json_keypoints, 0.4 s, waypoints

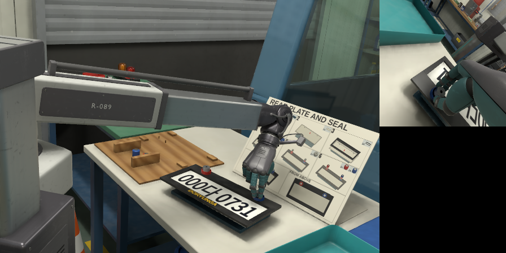R 450 -538 878, 0 0 -100, -96 30 0, 17, tips 15 31 122, 25 62 123, 7 64 123, -8 28 64, -17 31 56. Base. Camera -648 -539 1444, 92 19 -34, 22 -97 8
{"arm": {"points": [449.2, -538.8, 997.9, 467.2, -543.7, 877.9, 432.0, -532.7, 877.9], "thumb": [15.4, 30.8, 122.2], "index": [24.6, 61.7, 122.7], "middle": [6.8, 63.6, 123.2], "ring": [-7.9, 28.4, 64.4], "little": [-17.3, 30.9, 56.2]}, "base": [0.0, 0.0, 0.000]}

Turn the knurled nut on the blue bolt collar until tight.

{"arm": {"points": [451.3, -537.9, 997.5, 472.2, -532.4, 877.5, 430.8, -541.3, 877.4], "thumb": [14.5, 27.3, 122.2], "index": [23.6, 65.7, 122.9], "middle": [6.8, 67.8, 123.2], "ring": [-8.0, 29.5, 64.3], "little": [-17.4, 31.4, 57.4]}, "base": [-0.1, -0.1, 0.000]}
